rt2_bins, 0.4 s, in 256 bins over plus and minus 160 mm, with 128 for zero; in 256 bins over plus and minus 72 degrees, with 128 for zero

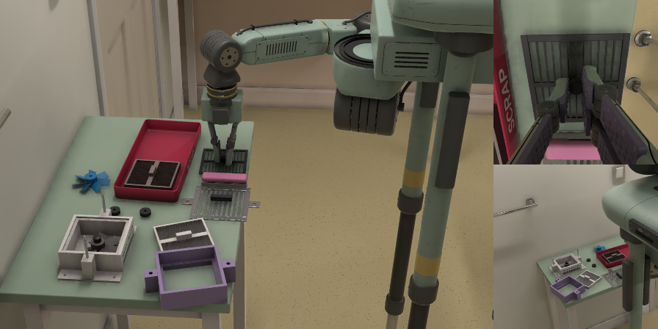R 513 -184 760, 0 0 -100, -100 -1 0, 12. Base. Camera 328 1284 1690, 8 -84 -54, -100 -9 0

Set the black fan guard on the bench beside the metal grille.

0 128 128 126 128 128 128 203 128 128 128
